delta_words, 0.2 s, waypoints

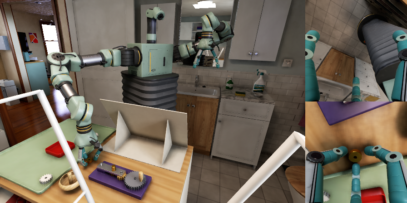R -282 506 607, 0 100 0, -94 0 -33, 39, tips 0 -28 146, 23 13 147, -24 14 146. L 306 121 991, 0 100 0, -78 0 -62, 142, tips 0 82 147, 71 -41 147, -71 -41 147. Base. Camera 526, 1 34 94, 100 -2 0

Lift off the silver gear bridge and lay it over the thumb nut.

R right 3 up 40 near 2 cw 1 open 1t500501500i500500500m500500500 L right 0 tipaway 0 B500500500
